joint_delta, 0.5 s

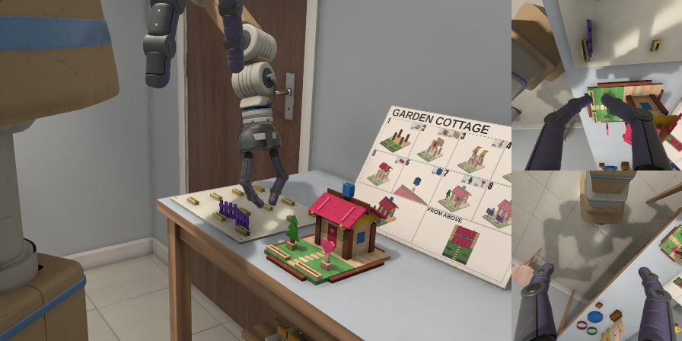R joints 131 -1 -108 93 -69 39 95, 345 -50 386, 0 0 -100, 0 100 0, 126, tips 0 -74 146, 0 74 147. L joints 78 91 -122 114 -34 -9 -23, 238 453 87, 20 -19 -96, 61 79 -3, 12, tips 0 15 146, 0 -14 147. Torso joints 625. Base. Camera 536 -445 417, -32 91 -28, 94 34 3

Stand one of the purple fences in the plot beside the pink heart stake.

R497499497498501497499500 L316574376389920720319501t500500500i500500500 T502 B500500500
